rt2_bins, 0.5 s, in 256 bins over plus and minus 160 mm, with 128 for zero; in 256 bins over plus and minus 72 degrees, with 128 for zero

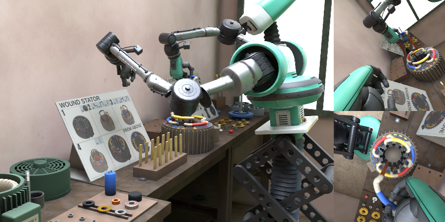R 430 -75 1058, -32 -86 -40, 12 38 -92, 0, tips 18 35 106, 19 56 109, 7 45 62, -10 43 56, -22 42 51. L 513 313 1061, 6 -28 -96, -16 94 -29, 13, tips 18 -27 106, 17 -67 108, 6 -43 74, -10 -40 66, -22 -39 60. Base. Camera -332 1619 1250, 46 -87 -18, -88 -47 1

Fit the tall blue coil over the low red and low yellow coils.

0 76 145 113 129 128 83 254 128 128 128 128 128 128 128 128 128 128 128 128 128 128 128 128 128 128 128 128 128 221 128 128 128 128 128 128 128 128 128 128 128 128 128 128 128 128 128 128
